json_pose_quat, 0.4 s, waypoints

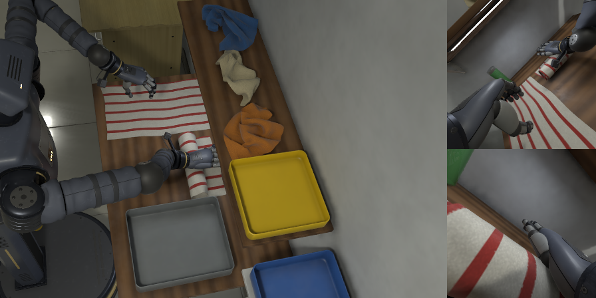R 660 51 865, 51 0 -86, 86 1 51, 27, tips 52 105 74, 27 144 97, 5 150 106, -18 145 97, -40 123 85. L 428 300 1013, 17 -4 -98, -95 25 -17, 59, tips 15 -10 124, 21 -84 125, 4 -84 125, -13 -85 121, -27 -87 110. Base. Camera 297 -816 2424, 23 50 -84, 97 -23 12
{"right": {"position": [0.660, 0.051, 0.865], "rotation": [0.187, 0.680, 0.684, 0.186], "gripper": 0.027, "thumb": [0.052, 0.105, 0.074], "index": [0.027, 0.144, 0.097], "middle": [0.005, 0.150, 0.106], "ring": [-0.018, 0.145, 0.097], "little": [-0.040, 0.123, 0.085]}, "left": {"position": [0.428, 0.300, 1.013], "rotation": [0.055, -0.609, 0.788, -0.067], "gripper": 0.059, "thumb": [0.015, -0.010, 0.124], "index": [0.021, -0.084, 0.125], "middle": [0.004, -0.084, 0.125], "ring": [-0.013, -0.085, 0.121], "little": [-0.027, -0.087, 0.110]}, "base": [0.000, 0.000, 0.000]}

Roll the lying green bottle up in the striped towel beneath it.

{"right": {"position": [0.668, 0.051, 0.864], "rotation": [0.186, 0.681, 0.683, 0.189], "thumb": [0.053, 0.104, 0.074], "index": [0.027, 0.143, 0.097], "middle": [0.005, 0.154, 0.102]}, "left": {"position": [0.428, 0.300, 1.012], "rotation": [0.050, -0.610, 0.788, -0.065], "index": [0.021, -0.085, 0.125]}}
